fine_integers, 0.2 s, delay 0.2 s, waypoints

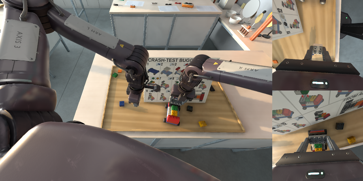R 502 -66 111, 0 0 -100, 16 -99 0, 63. L 376 139 167, 0 0 -100, -99 -16 0, 31. Base. Head 24 56. Camera 122 30 683, 51 23 -83, 40 -92 0
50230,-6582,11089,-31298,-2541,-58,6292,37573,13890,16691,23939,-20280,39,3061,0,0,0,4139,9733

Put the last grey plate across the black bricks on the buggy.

50150,-6619,10854,-31303,-2546,-50,5060,37619,13742,16670,23896,-20377,-22,1894,9,8,-3,4017,9744
